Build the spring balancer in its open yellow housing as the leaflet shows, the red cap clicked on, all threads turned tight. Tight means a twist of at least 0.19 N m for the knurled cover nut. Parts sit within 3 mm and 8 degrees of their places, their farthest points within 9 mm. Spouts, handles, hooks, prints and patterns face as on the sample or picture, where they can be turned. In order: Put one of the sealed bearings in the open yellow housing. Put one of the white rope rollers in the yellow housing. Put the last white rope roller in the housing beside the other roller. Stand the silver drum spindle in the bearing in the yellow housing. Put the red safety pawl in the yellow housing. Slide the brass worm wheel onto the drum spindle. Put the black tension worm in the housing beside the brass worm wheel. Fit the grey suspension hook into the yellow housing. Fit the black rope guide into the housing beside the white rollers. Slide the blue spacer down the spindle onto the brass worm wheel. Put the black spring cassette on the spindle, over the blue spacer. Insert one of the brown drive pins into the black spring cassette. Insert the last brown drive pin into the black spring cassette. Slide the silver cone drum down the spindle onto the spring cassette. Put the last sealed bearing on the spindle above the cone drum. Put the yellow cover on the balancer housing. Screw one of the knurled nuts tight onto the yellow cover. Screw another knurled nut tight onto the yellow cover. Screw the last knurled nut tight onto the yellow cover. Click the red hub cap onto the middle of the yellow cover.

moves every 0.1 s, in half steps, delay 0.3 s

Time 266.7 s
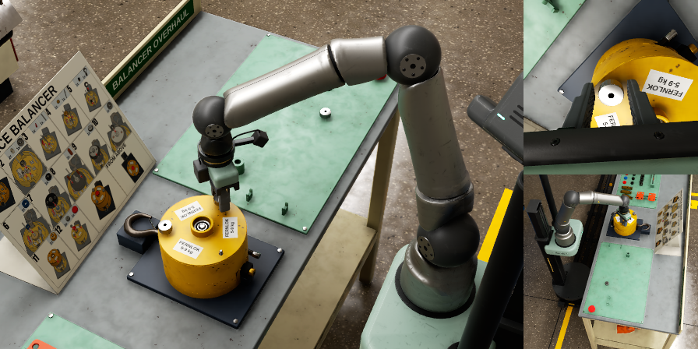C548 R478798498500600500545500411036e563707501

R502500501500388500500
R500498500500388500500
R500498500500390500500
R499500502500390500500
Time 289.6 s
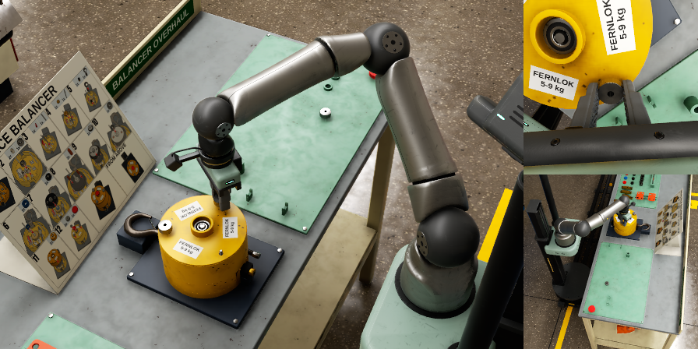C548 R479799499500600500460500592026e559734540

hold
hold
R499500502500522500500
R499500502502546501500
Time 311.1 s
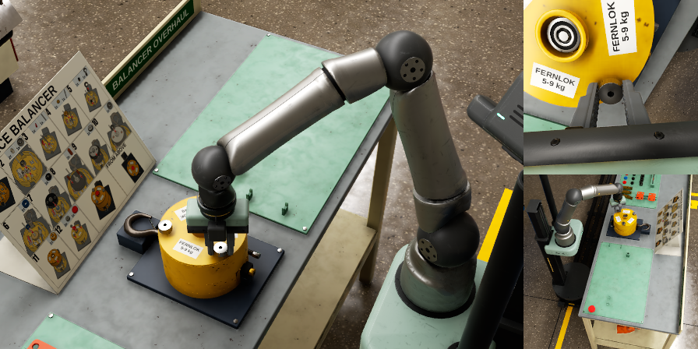C548 R480798467500600500599500489026e559707497

R499502502500562500500
R499500502500522500500
hold
hold
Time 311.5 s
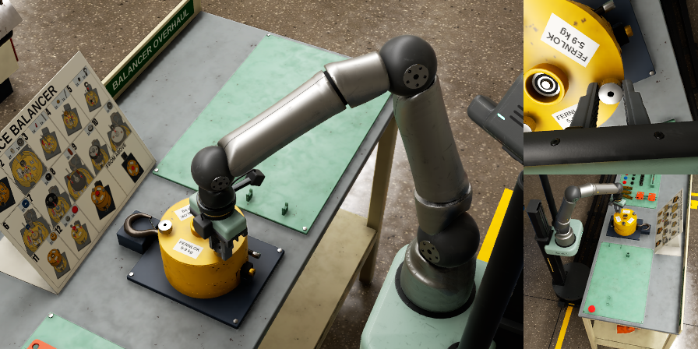C548 R480798467500600500560500420026e560705493

R499502502500476500511
R499502502500448500500
R500500500500420500500
R501500498500400500500
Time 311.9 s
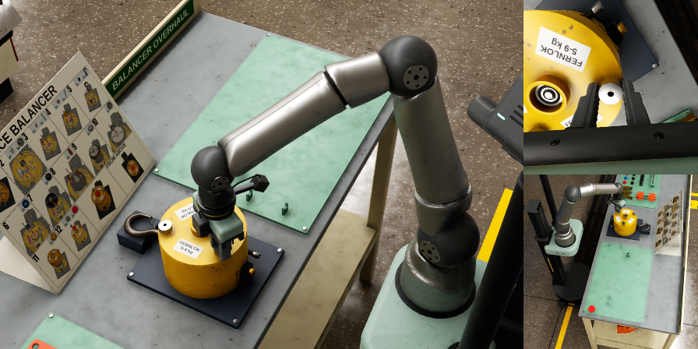C548 R480798467500600500552500414026e560705492

R500500500500392500500
R500500500498390499500
R503500499500392500500
R500500500500392500500
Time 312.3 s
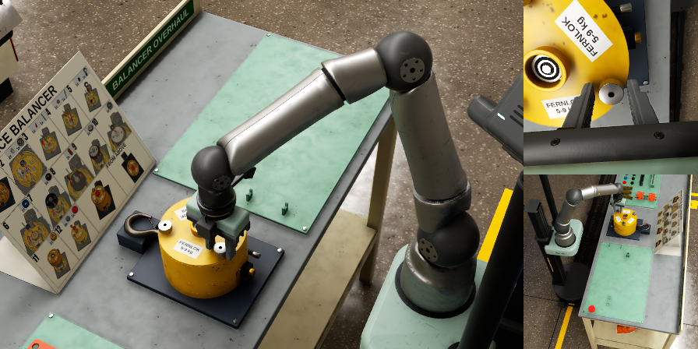C548 R480798467500600500589501455037e558707499

R500500500500390500500
R500502500500390500500
R500502500500390500500
R500500500501390498500e469550554
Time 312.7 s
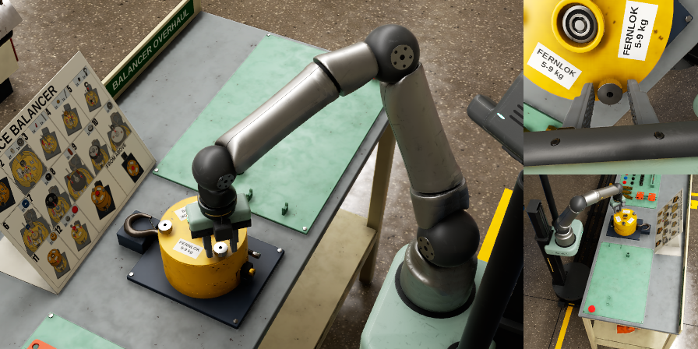C548 R480798467499600500593500536037e555713511

R500500500501392498500
R500500500500392500500
R500500500500390500500e469556540
R500502500500390500500
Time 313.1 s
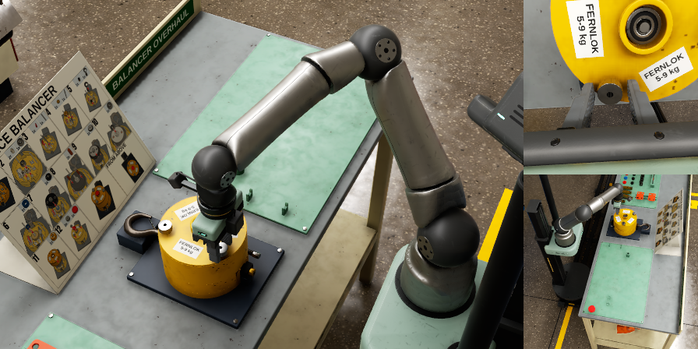C548 R480798467500600500535500594037e550723523

R500502500500392500500e469556531
R501500498500392500500
R500500500500390500500e468554521
R500500500500390500500
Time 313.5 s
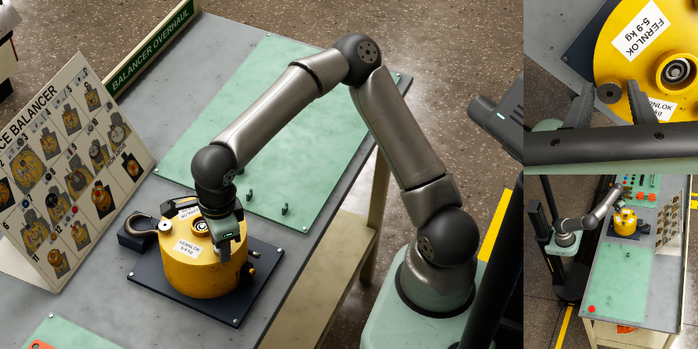C548 R480798467500600500454500589037e543735532

R500502500500390500500e481534510
R500500500502390501500e486522504
R500500500502390501500e496504498
R500500500500390500500e504492497
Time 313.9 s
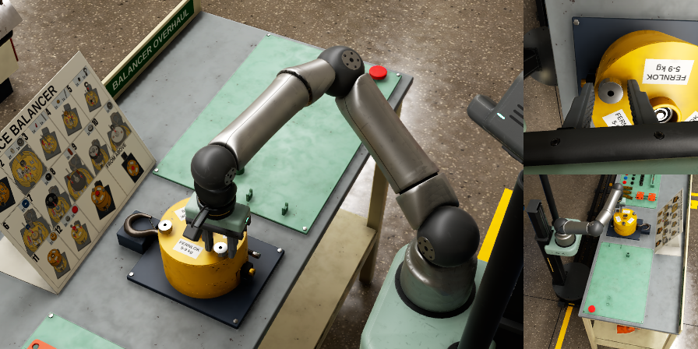C548 R480798467500600499403500526037e537746537

R500500500500390500500e500500500
R500500500500392500500e500500500
R500500500500392500500e497504501
R500500500500390500500e499502502
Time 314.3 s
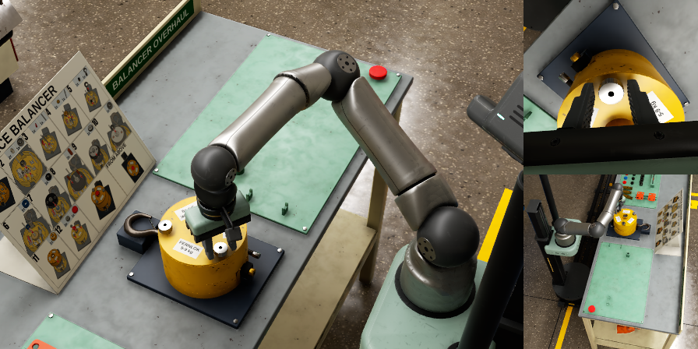C548 R480798467500600500417500445037e536748537

R500502500500390500500e504494497
R500500500500398500500
R500500500500436500500
hold
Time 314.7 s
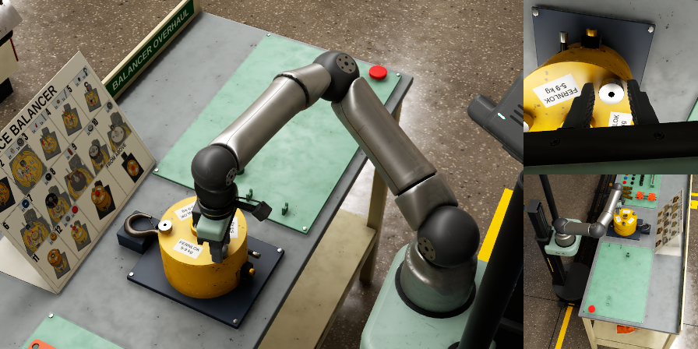C548 R480798467500600500485500401037e535749538

hold
hold
R500500500500524500463
R500498500500550500500
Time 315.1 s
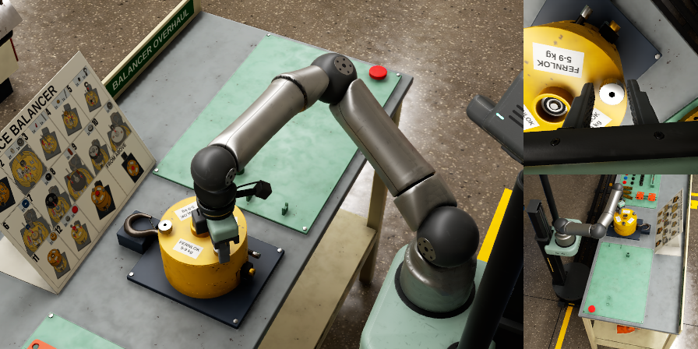C548 R480798467500600500533500406037e535751538

R500498500500578500500
R499500502500598500500
R499500502500608500500
R499500502500610500500e527448476
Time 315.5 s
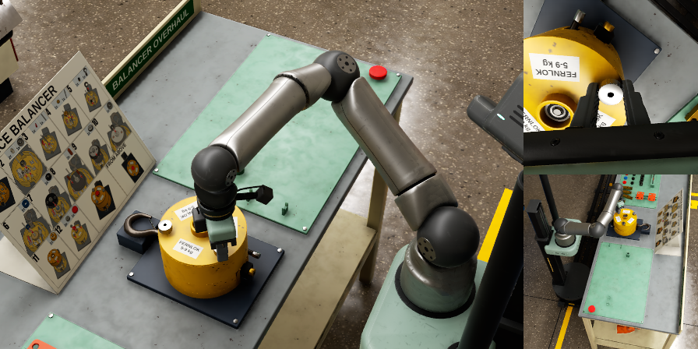C548 R480798467500600500516500401026e536748537

R499500502500610500500
R499500502500610500500
R501500503500612500500
R501500503500612500500
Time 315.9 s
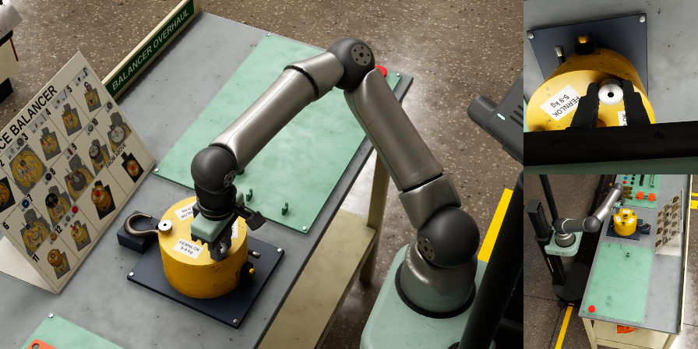C548 R480798467500600500441500419026e542736532

R501500503500610500500e527454455
R501500503500608500500
R501500503500608500500
R501500503501610498500
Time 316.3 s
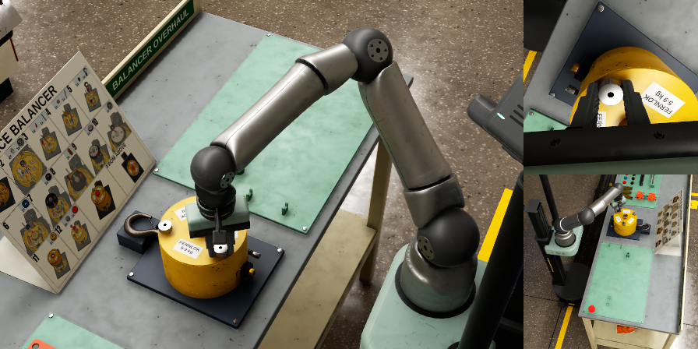C548 R480798467500600500400500491026e549724524

R501500503501612498500
R502500501501610498500
R502500501501610498500
R502500501501610498500
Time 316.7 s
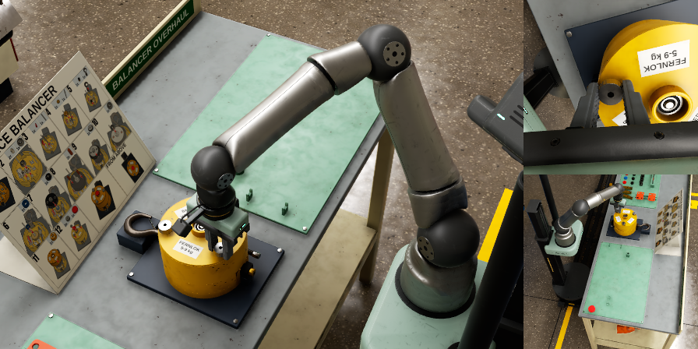C548 R480798467500600499426500567026e554715513

R502500501501610498500
R502500501500610500500e506488472
R502500501500608500500e502496492
R502500501498608499500e499502502
